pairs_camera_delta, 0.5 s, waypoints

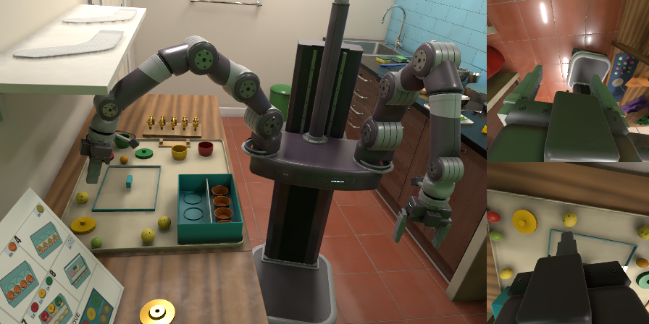R -425 47 1052, -33 87 36, -46 -48 75, 0. L 472 210 1022, -8 86 50, -99 -13 7, 94. Base. Camera 681, 8 -86 -50

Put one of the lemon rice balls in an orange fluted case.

R: position x=-20 y=+2 z=-3 rotation rx=-1.1 ry=+3.1 rz=+2.6 grip=+4 | L: position x=+0 y=+0 z=+0 | base forward=+0 left=+0 turn_left=+0.0
